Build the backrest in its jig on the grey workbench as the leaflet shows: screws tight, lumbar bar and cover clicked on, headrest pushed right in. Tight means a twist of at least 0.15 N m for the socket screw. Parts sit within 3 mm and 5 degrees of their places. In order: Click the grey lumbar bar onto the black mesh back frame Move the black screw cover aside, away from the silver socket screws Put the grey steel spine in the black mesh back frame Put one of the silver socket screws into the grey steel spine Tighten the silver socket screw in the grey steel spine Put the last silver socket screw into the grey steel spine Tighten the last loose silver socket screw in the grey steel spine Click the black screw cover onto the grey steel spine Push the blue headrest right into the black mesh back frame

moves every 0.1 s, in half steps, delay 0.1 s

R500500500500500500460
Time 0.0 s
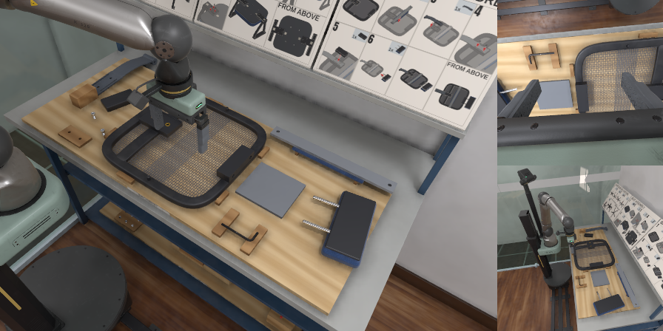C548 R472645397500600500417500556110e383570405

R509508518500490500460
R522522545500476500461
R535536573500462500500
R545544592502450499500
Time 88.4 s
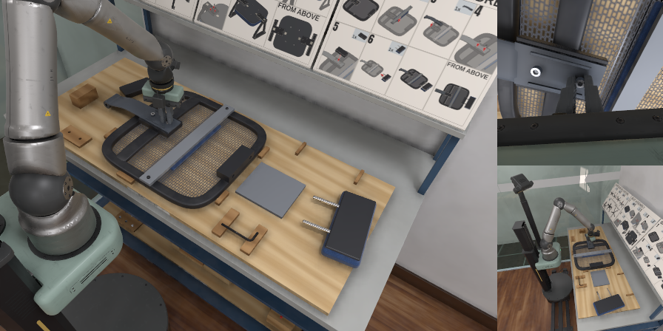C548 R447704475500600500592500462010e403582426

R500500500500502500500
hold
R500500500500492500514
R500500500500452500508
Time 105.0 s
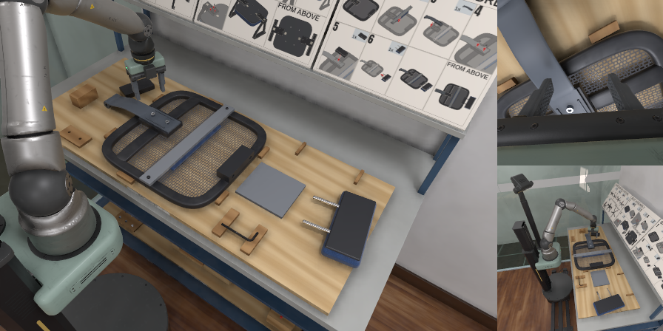C548 R429698502500600500578500563074e394590436

R457500566500396500500
R455498567501396502500
R457498566501396502500
R458500565500398500500
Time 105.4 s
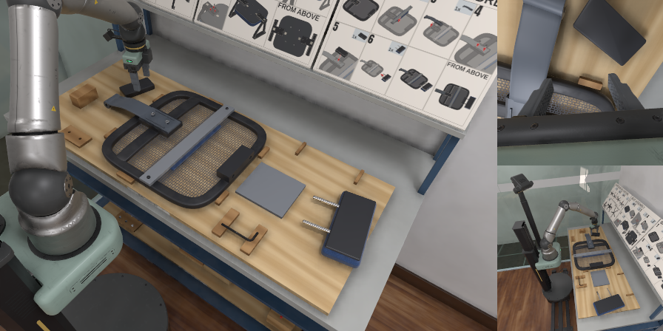C548 R420698517500600500509500600074e397595442

R463500557500412500500
R472500544501432502500
R483500525501458502500
R494500509500484500500
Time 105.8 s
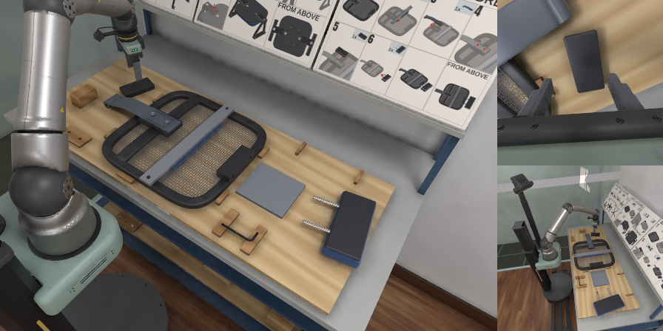C548 R412698530500600500445500584074e400602448

R498500501
hold
hold
R500520500
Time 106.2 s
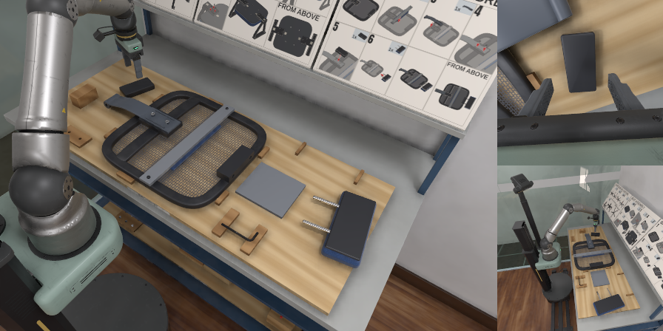C548 R412698531500600499439500580074e400603449

R500550500
R500568500
R500566500
R500554500
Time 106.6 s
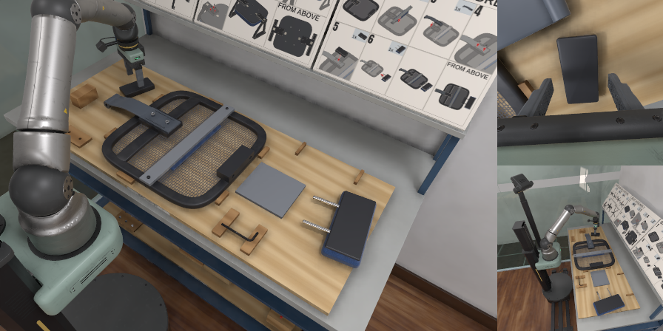C548 R412708531500600499440500580074e400607451

R500542500
R500526500
R501512502
hold
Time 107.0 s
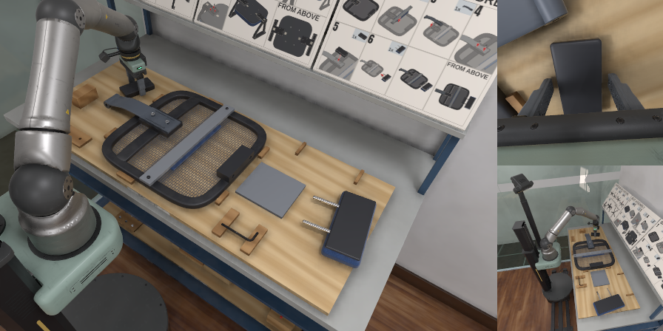C548 R412716531500600499440500580074e400611454

R500498500500498500460
hold
hold
hold
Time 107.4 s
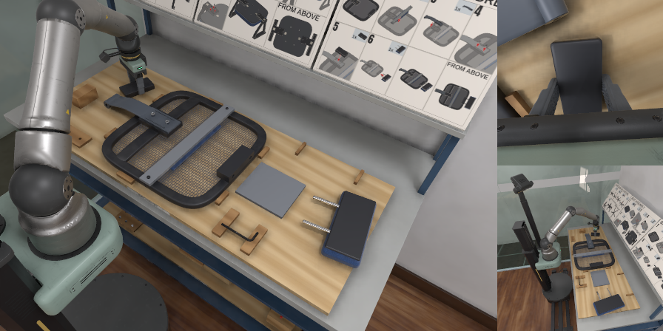C548 R412716531500600499439500579055e401611454

R500500500
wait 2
R500468500
R502436496500504500500
R513426475502518499500
R530438450500534500500
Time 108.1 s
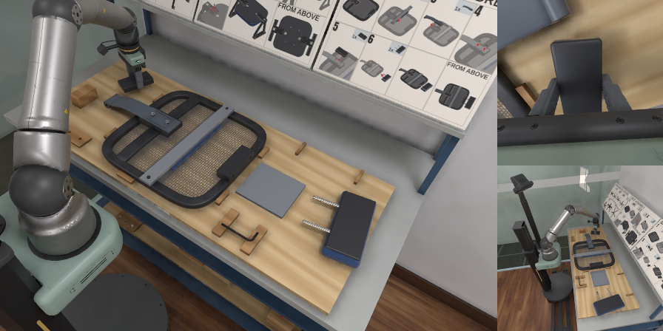C548 R412707530500600500441500581055e400608452

R546458420500552500500
R558480398498568501500
R562490389497576499500
R563492388499576498500e495450444
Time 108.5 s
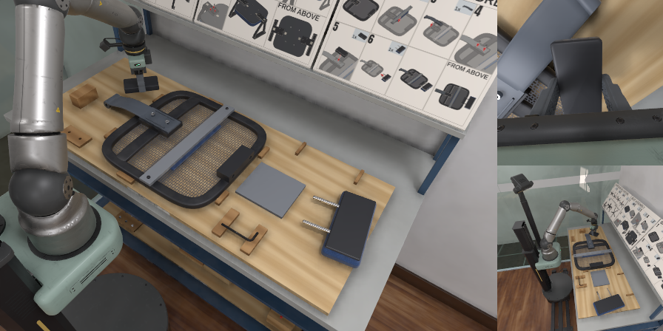C548 R423700511500600500481500598055e401594440

R564492390499576498500
R564492392499574498500
R555494405499564498500
R543498422499552498500
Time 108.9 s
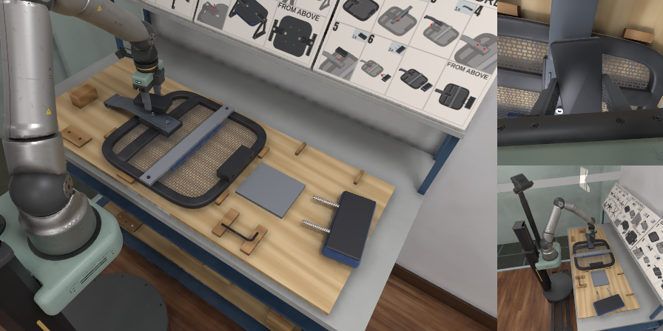C548 R436698487501600500537500593055e401583428

R527508454497532499500
R511516481498514501500
R504514495
hold
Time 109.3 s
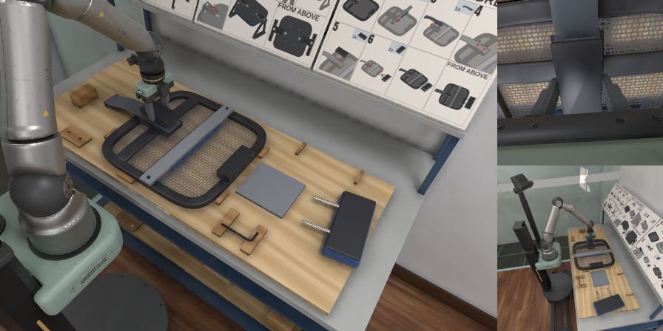C548 R441700478500600499556501583055e402581424

hold
hold
R497512502
R497524502503500501500
R498522501
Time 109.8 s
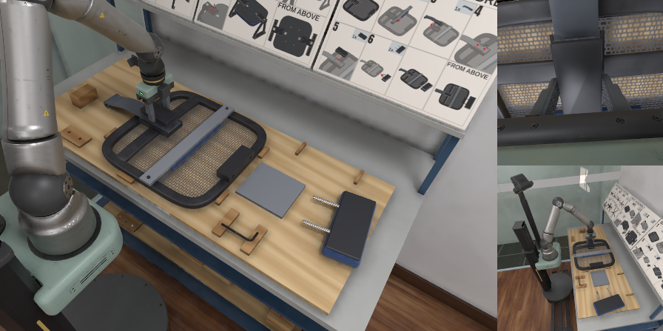C548 R441702479500600499555501583055e402582426

R500512500
R498510501
R498510501
hold
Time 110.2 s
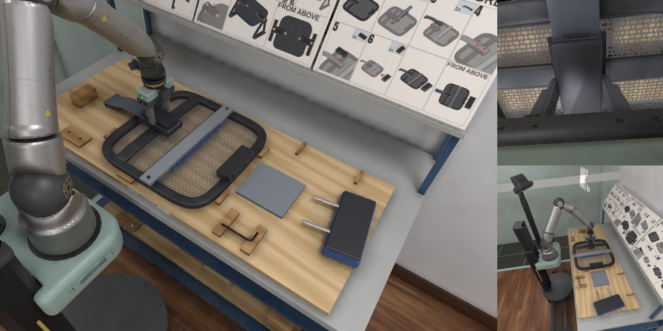C548 R441704479500600500556500583055e403582426

hold
R498506501
R498502501
R498500501
R498498501
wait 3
R498500501499500498517
hold
hold
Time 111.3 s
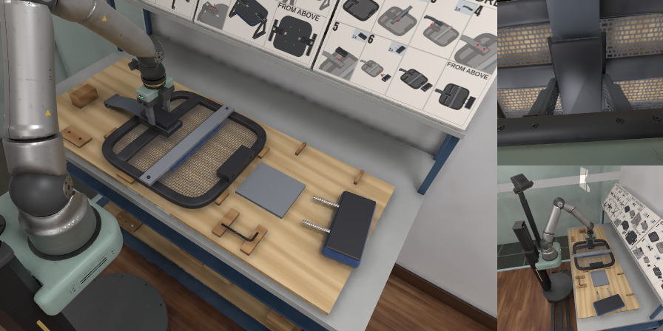C548 R441704479500600499556501583072e403582426

hold
hold
R500498500
R502494499500500500538
R505478497
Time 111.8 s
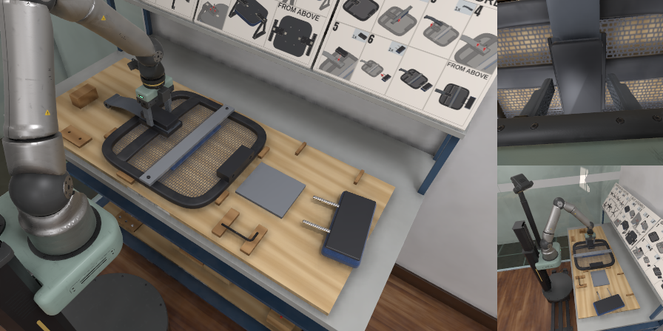C548 R441704479500600499556500583072e402582426

R515462490500504500500
R547468470500514500500
R582486450500524500500
R599496439500528500500
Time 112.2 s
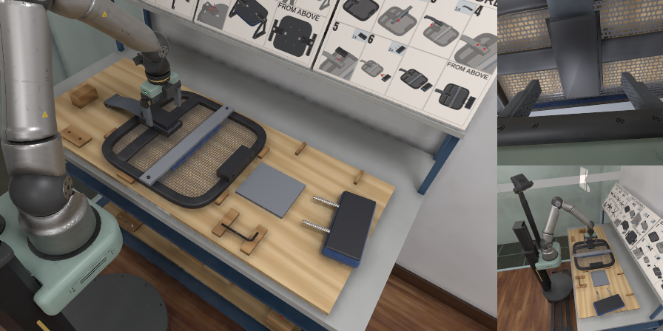C548 R451697472500600499564500577110e406579421

R599496436500528500500
R601496435500530500500
R601496435500530500500
R599496436500528500500
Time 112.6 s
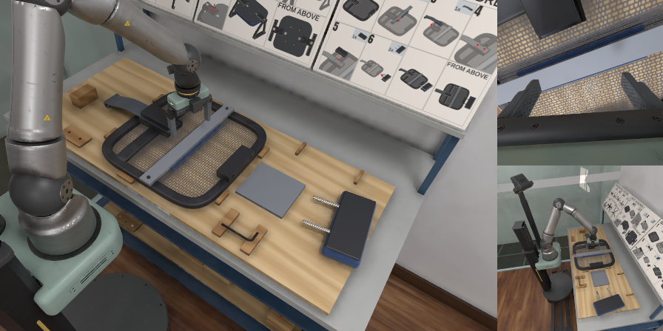C548 R470697460500600500578500563110e413579420

R599496436502528499500
R601496435500530500500
R601496435500530500500
R599498436499530498500
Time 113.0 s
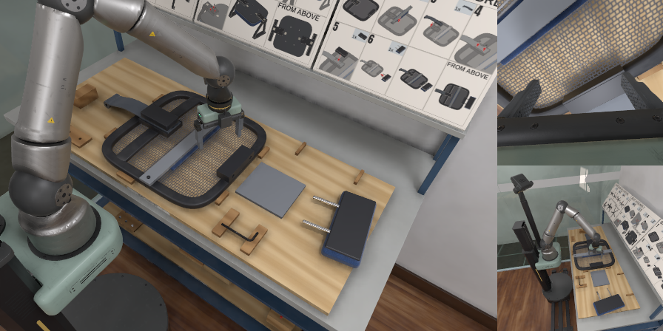C548 R495696443500600500591500542110e427583420

R599496436499528498500
R602496437500528500500
R602496437500530500500
R599496436500530500500
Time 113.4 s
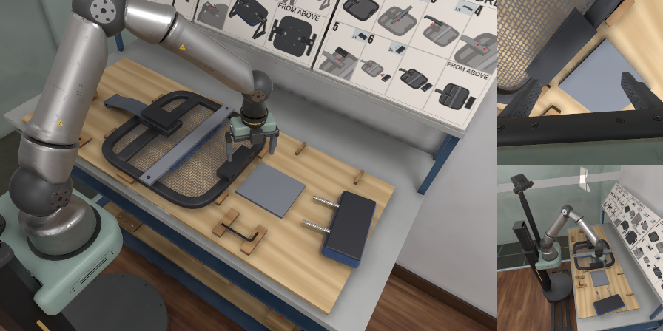C548 R515695431499600500597501523110e437587421

R599496436501528497500
R599496436501528497500
R599496436500530500500
R601498435500528500500
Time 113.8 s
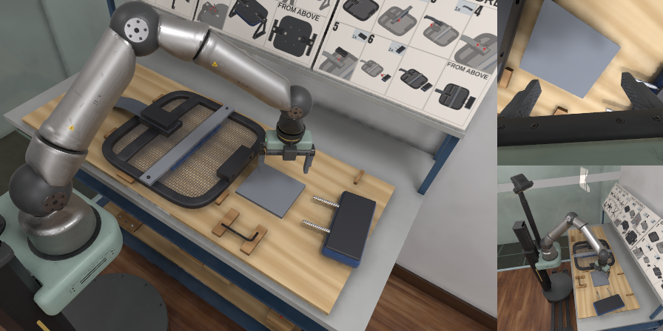C548 R539694415500600500600500498110e457599419

R599498436500528500500
R599496436501530497500
R602496437501530497500
R599496436500528500500
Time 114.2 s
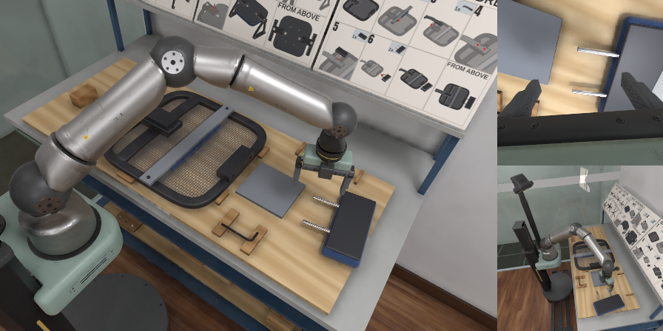C548 R559693402500600500598500478110e470609413

R595498441500526500500
R576498451501522497500
R554498465501516497500
R528498484
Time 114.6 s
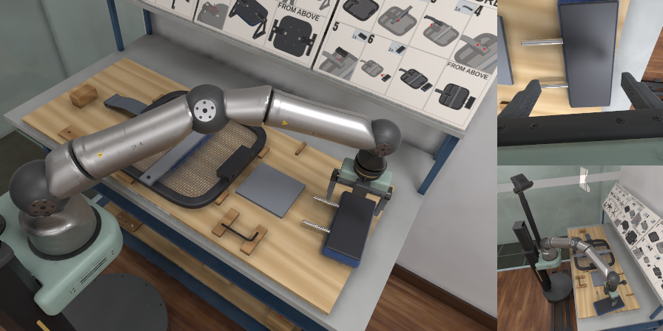C548 R577692390500600500592500461110e486626399

R511500495
hold
R500500500
R500506500
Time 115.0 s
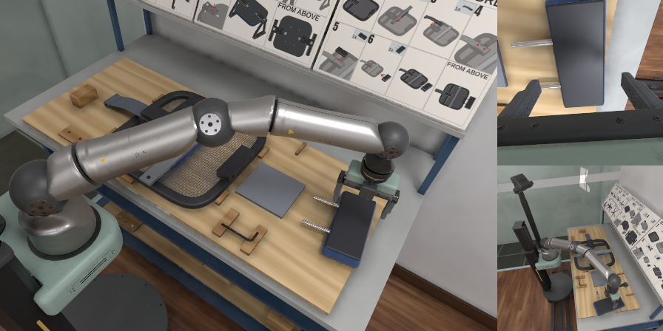C548 R579692389500600500591500459110e489631394

R500530500
R500556500
R500566500
R500564500
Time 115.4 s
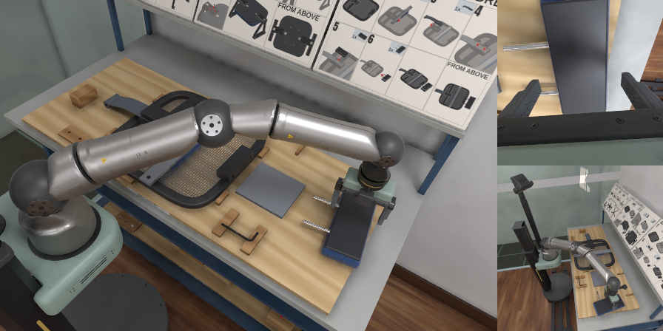C548 R579702389500600500591500459110e489634396

R500558500e508528512
R500552500
R500542500
R502534499500502500500
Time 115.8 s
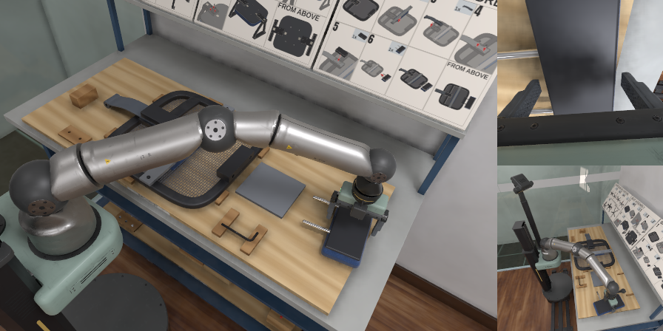C548 R579714389500600500591500459110e490639398

R500520500
hold
hold
R500500500500500500470
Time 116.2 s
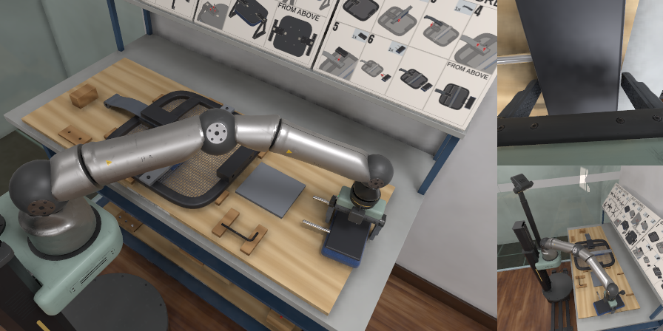C548 R579716389500600500591500459110e491640397

hold
hold
hold
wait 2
R500476500500496500500
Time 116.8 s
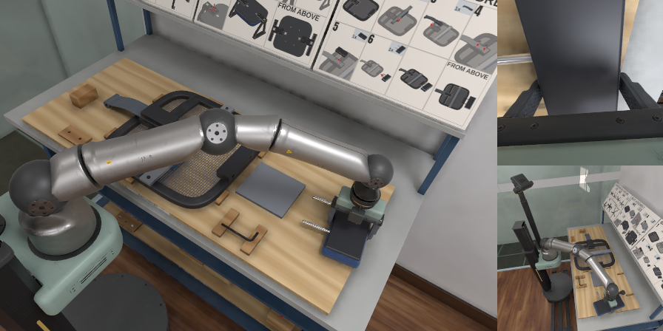C548 R579716389500600500591500459099e491640398

R497458502500486500500
R492464505500466500500
R485484510500446500500
R483494511500436500500
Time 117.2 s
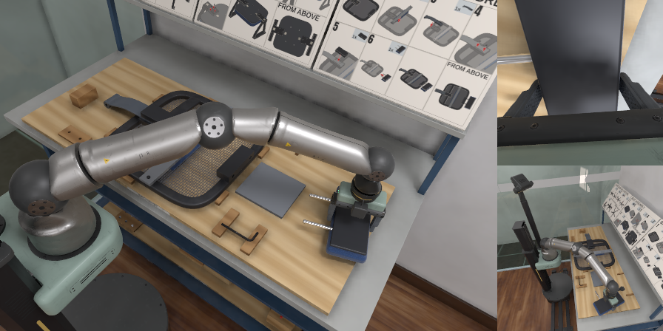C548 R578711389500600500597500477099e490636398

R483494511500434500500
R483496511500436500500
R483498511500436500500
R483496511500434500500
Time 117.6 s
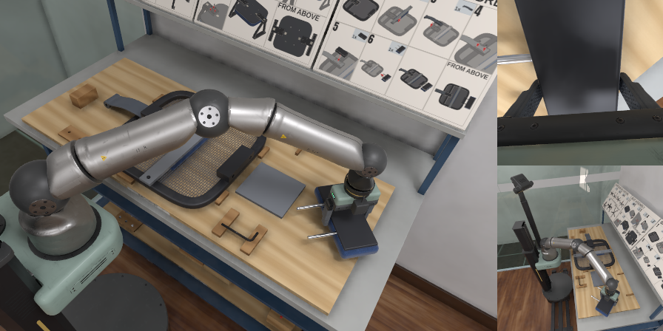C548 R574710392500600500596500526099e487630400

R482498509500434500500
R482496512500434500500
R482498512500434500500
R483498511498436501500
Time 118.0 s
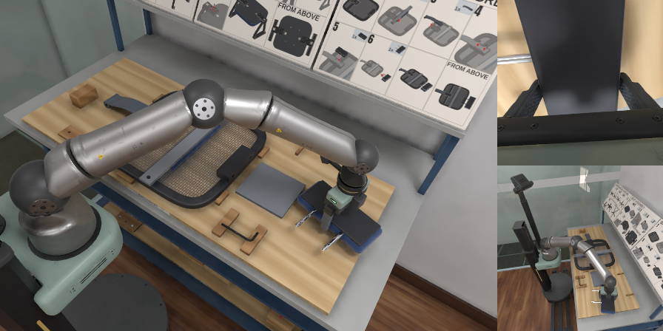C548 R570710394501600500571499571099e484624401

R482496509498436501500e491482504
R483496511500434500500e491480501
R483498511500434500500e491480497
R482498509500434500500e491478494
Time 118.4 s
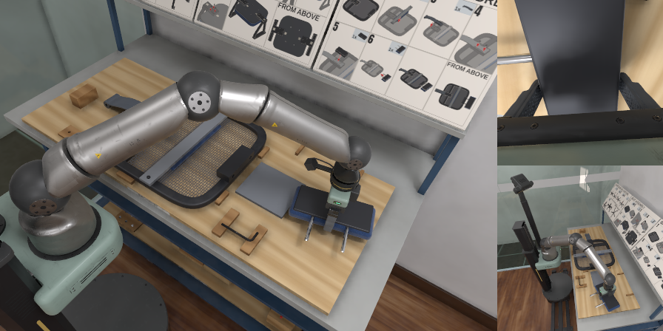C548 R566710397500600500521500598099e482619401

R482498509501434502500e491480494
R483496511500434500500
R483498511500436500500
R480496510500436500500
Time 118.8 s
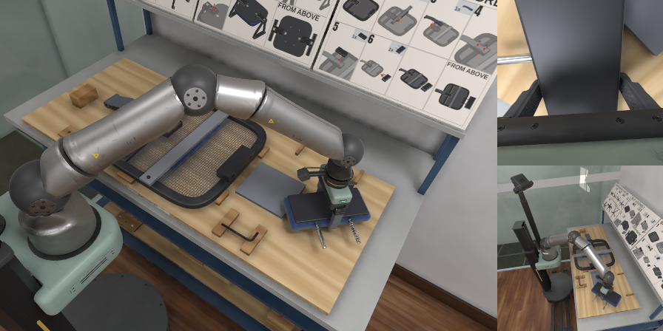C548 R563710399500600500477500597099e480615400

R482496509500434500500
R483498511500434500500
R483498511500434500500
R483498511500434500500
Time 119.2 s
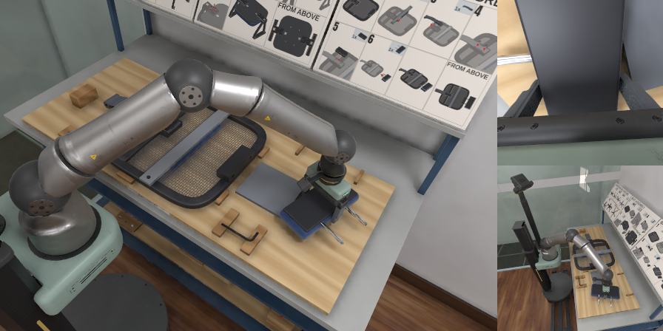C548 R559710401500600500432500573099e478611397

R483496511500434500500
R483498511500434500500
R482498509500436500500
R483496511500436500500
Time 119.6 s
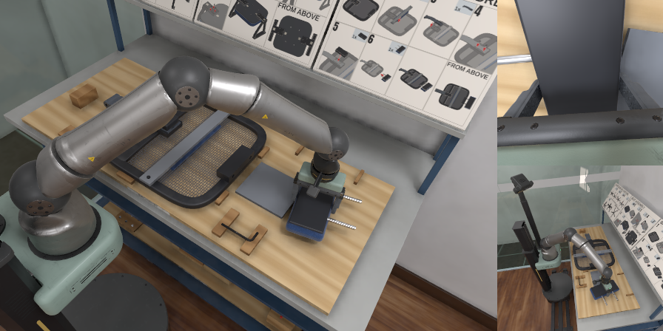C548 R555710404500600500403500525099e477607393

R482498512500434500500
R482498509500434500500
R482496509500434500500
R483496511500434500500
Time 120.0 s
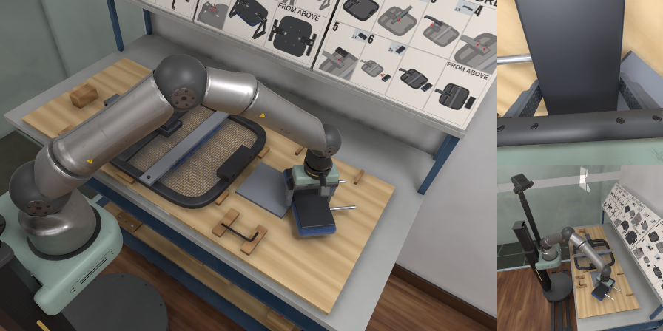C548 R551710406500600500402500480099e476605391

R482498512500436500500
R483498511500436500500
R483498511500434500500
R483498511500434500500
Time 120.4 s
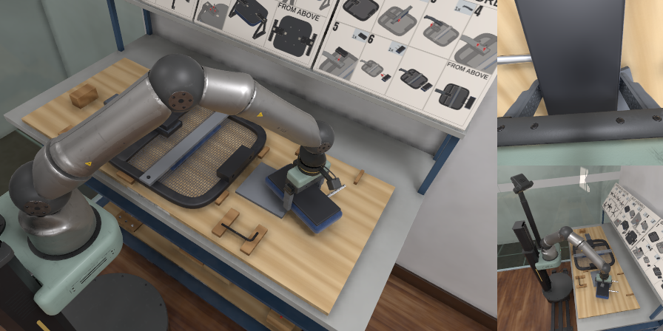C548 R548710408500600500424500435099e475603388

R482498509500434500500
R483498511500434500500
R482498512500436500500
R482496512500436500500
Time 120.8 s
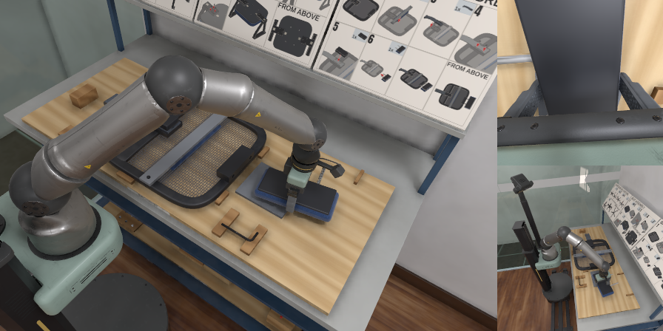C548 R544710411500600500466500406099e474601384

R482496509500434500500
R483498511500434500500
R483500511501436502500
R483498511501434502500e507506462
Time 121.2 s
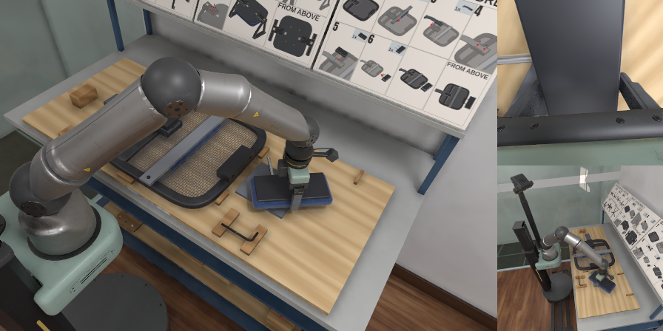C548 R540710413500600500516500401099e473600380

R482498509500434500500e514514441
R482500509500440500500e524532416
R483500511501444502500e536560394
R488500508501452502500e542586387
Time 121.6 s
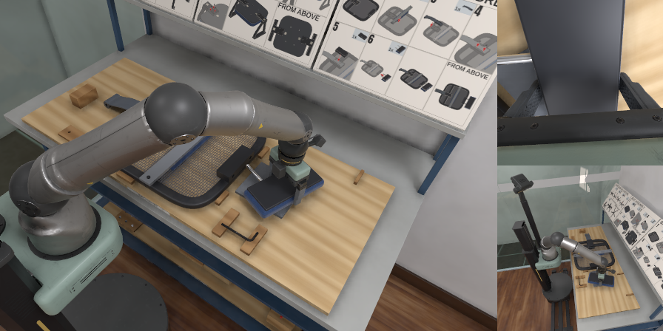C548 R536710416500600499561500421099e476603368

R490498506502460499500e540604396
R493500507502466499500e537622410
R498506504502478499500e528602444
R499514503e515560476
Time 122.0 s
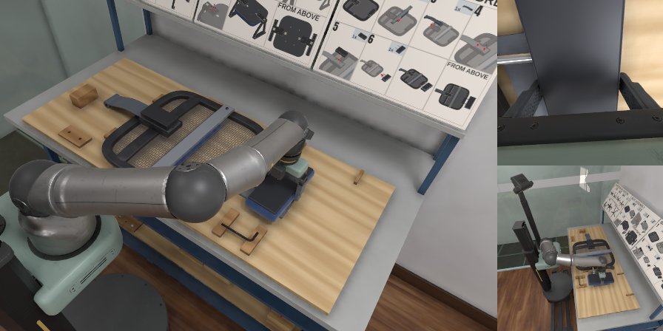C548 R534711417500600500581500442099e485626346

R498510504500498500500
hold
hold
hold
R493502504500498500500
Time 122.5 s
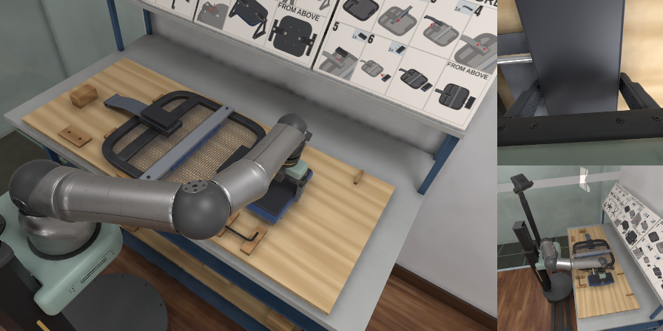C548 R534713417500600500582500443099e487633342

R487504509
R485502510500498500500
R487498509
R487498509
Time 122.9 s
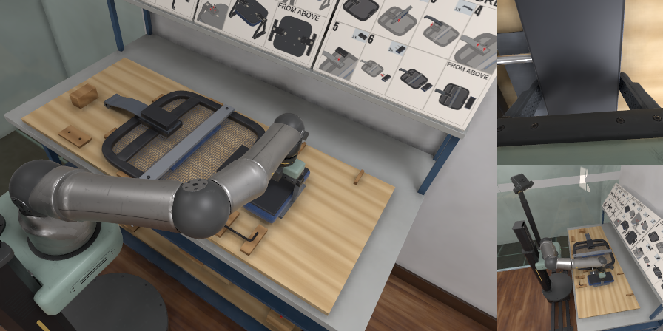C548 R532714418500600500583500444099e487633343

R488498508
R493498504
hold
hold
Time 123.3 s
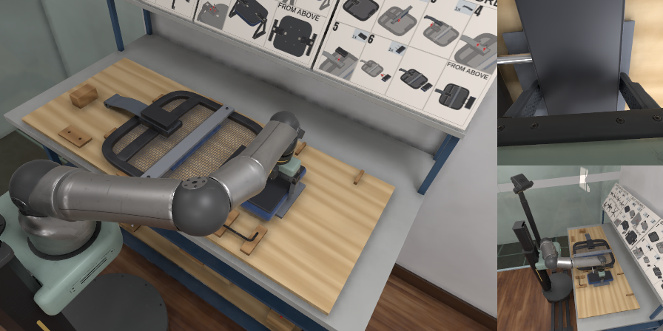C548 R530714420500600500583500444099e487632343

R487498509
R475498516
R470498519
R475500516
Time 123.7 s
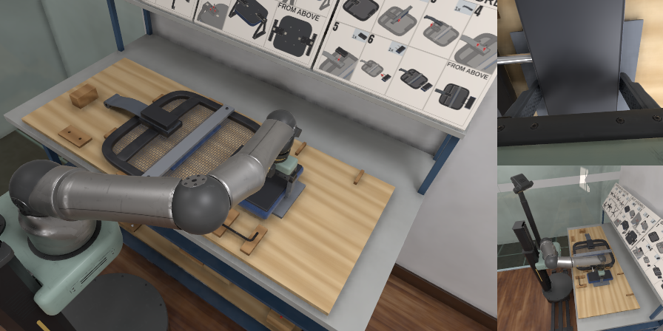C548 R527714422500600500583500445099e487631344

R480500513
R487500509e502506499
R492500505e501506497
hold
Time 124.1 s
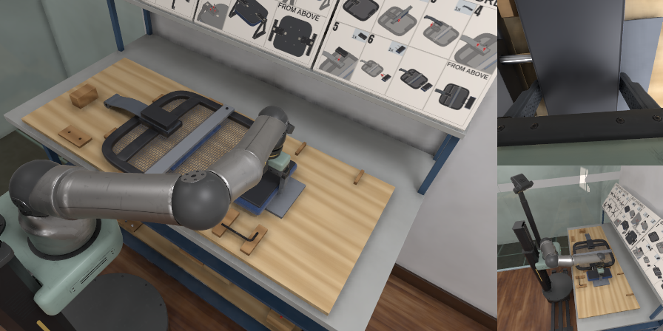C548 R523714424500600500583500444099e487631345

R493500504
hold
R495502503500498500514
hold
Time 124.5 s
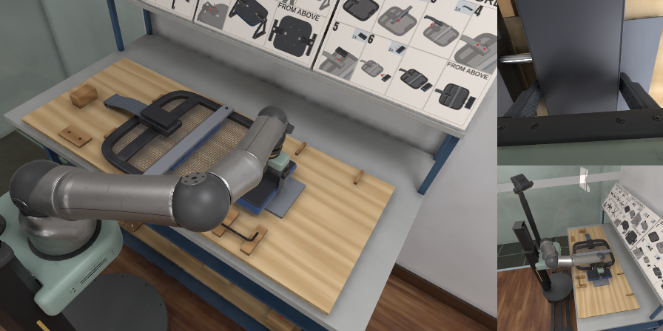C548 R523714424500600500583500444099e487631345

hold
hold
R502496499
R503482498
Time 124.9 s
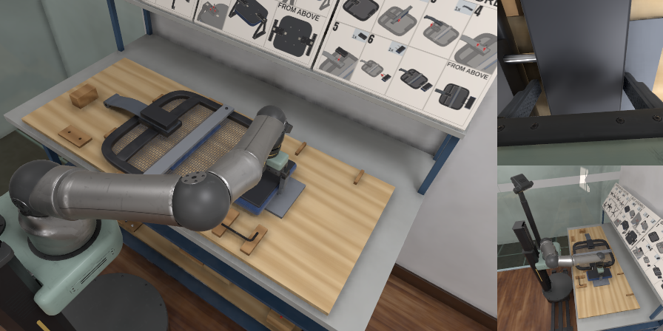C548 R522714425500600500583500445110e487631345

R505464497
R503442498
R502422499e484466494
R500404500e481460496
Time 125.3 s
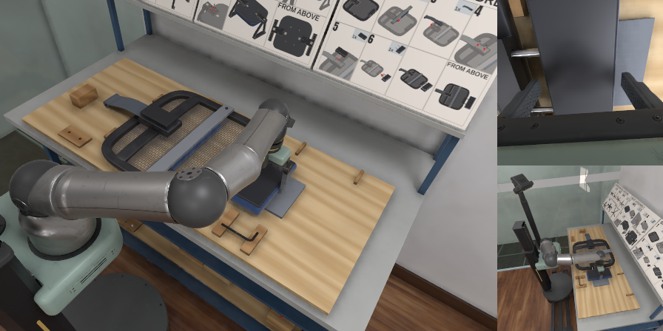C548 R523706424500600500583500445110e485627345

R500396500e478454500
R498412501500500500500e481460503
R500438500e488474503
R500468500
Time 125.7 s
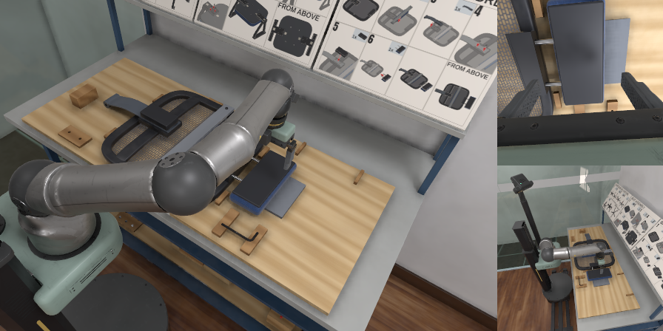C548 R523684424501600500583500445110e480617344

hold
hold
hold
hold
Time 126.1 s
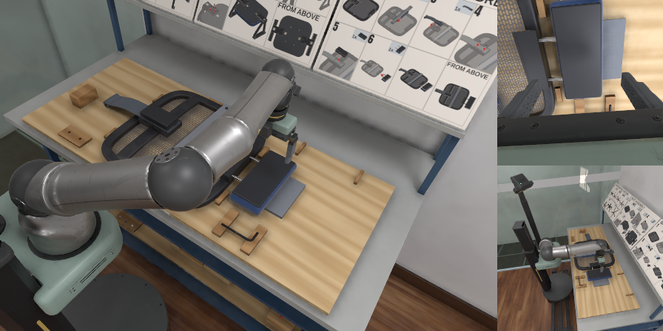C548 R523681424500600500583500445110e480616344

hold
hold
hold
hold
